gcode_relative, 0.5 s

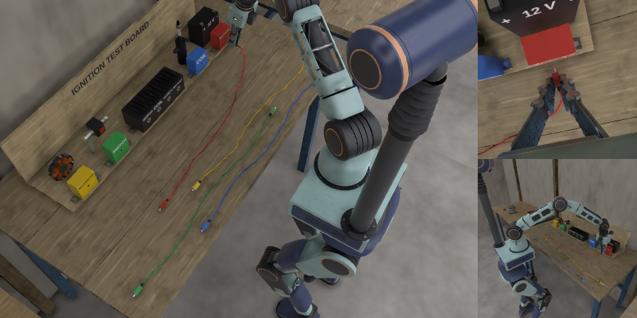R 607 -364 879, 22 1 -98, 0 -100 -1, 12. Base. Camera -104 743 2078, 29 -47 -83, -85 -53 0

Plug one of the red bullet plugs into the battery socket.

G91 G1 X10.3 Y-4.2 Z1.1 A-0.1 B-0.6 C0.0 S0.0
